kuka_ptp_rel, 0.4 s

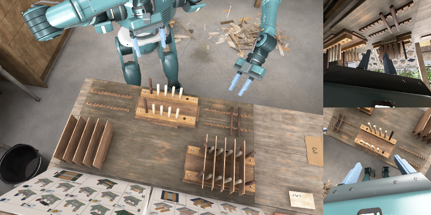R joints 125 31 -80 127 -74 95 -90, 323 -65 290, 43 4 -90, 15 -99 3, 94. L joints 109 69 -115 104 -57 35 -57, 531 231 157, 47 -64 -61, 88 38 29, 36. Torso joints 363. Base. Camera 841 -198 874, -42 14 -90, 32 95 0

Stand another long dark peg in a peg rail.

R: PTP_REL {A1 1.17, A2 9.50, A3 7.59, A4 1.59, A5 10.91, A6 4.21, A7 -9.45}
R: GRIP(109.6)
L: PTP_REL {A1 6.33, A2 -7.17, A3 -13.49, A4 1.94, A5 -29.04, A6 -9.86, A7 53.12}
